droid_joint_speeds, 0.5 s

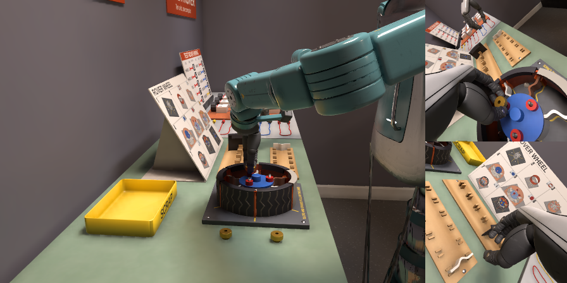R joints -12 47 19 125 57 -72 -5, 381 -374 108, 0 0 -100, 94 34 0, 24, tips 15 27 124, 24 66 125, 6 66 125. L joints 76 29 -91 93 88 -47 -28, 449 26 77, 0 2 -100, -8 100 2, 16, tips 15 -31 124, 25 -62 126, 7 -62 125. Torso joints 340. Base. Camera 421 888 387, 13 -95 -27, -99 -13 -2

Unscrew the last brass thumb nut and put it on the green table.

[0.00, 0.00, 0.00, 0.00, 0.00, 0.00, 0.00, 0.75, 0.000, 0.000, 0.000, 0.000, 0.000, 0.000, 0.000, 0.000, 0.000, -0.33, -0.01, 0.21, 0.55, -1.75, -0.65, 2.57, 0.98, 0.000, 0.000, 0.000, 0.000, 0.000, 0.000, 0.000, 0.000, 0.000, 0.001, 0.000, 0.000, 0.000]
